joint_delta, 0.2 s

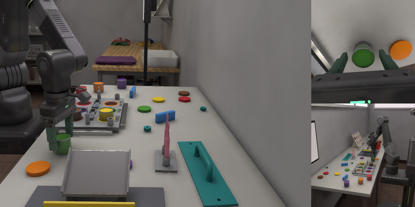R joints 35 30 109 0 41 -20, 327 -265 902, 0 0 -100, -26 -97 0, 78. Torso joints 453. Base. Camera 558 -970 1268, 6 94 -33, 100 -5 4

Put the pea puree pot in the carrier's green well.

R500500500500500500471
